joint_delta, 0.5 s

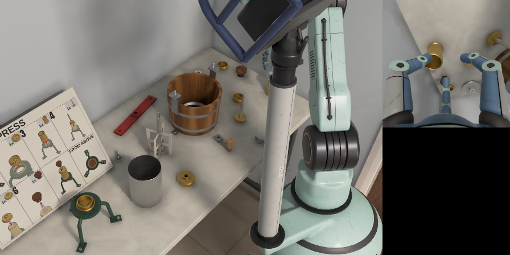R joints 24 32 96 10 45 -101, 481 -197 127, 5 6 -100, 33 94 7, 64, tips 0 -40 147, 35 20 146, -35 20 147. Torso joints 279. Base. Camera -568 685 1205, 62 -32 -72, -44 -90 2

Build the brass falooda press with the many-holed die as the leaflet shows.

R501561409434538542499i500500500m500500500 B500500500
